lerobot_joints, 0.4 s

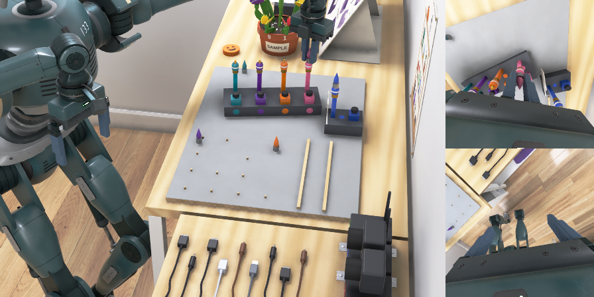R joints 128 50 -101 114 -60 97 -116, 368 -195 1089, 0 0 -100, 0 -100 0, 110. L joints 90 78 -83 70 -93 98 81, 423 591 952, -1 0 -100, 100 -1 -1, 16. Torso joints 344. Base. Camera 1330 -985 1967, -49 64 -59, 80 60 -1
{"right_j1.pos": 128.2, "right_j2.pos": 49.7, "right_j3.pos": -100.8, "right_j4.pos": 113.9, "right_j5.pos": -60.2, "right_j6.pos": 97.2, "right_j7.pos": -116.2, "right_grip.pos": 100, "left_j1.pos": 90.3, "left_j2.pos": 78.1, "left_j3.pos": -82.5, "left_j4.pos": 70.0, "left_j5.pos": -92.9, "left_j6.pos": 97.8, "left_j7.pos": 81.2, "left_grip.pos": 14, "t1.pos": 344.1, "forward.pos": 0.0, "left.pos": 0.0, "turn_left.pos": 0.0}

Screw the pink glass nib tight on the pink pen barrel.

{"right_j1.pos": 128.2, "right_j2.pos": 49.7, "right_j3.pos": -100.9, "right_j4.pos": 113.9, "right_j5.pos": -60.2, "right_j6.pos": 97.2, "right_j7.pos": -116.2, "right_grip.pos": 100, "left_j1.pos": 93.7, "left_j2.pos": 78.2, "left_j3.pos": -86.8, "left_j4.pos": 70.2, "left_j5.pos": -91.9, "left_j6.pos": 97.0, "left_j7.pos": 30.1, "left_grip.pos": 11, "t1.pos": 344.1, "forward.pos": -0.3, "left.pos": 0.1, "turn_left.pos": 0.0}
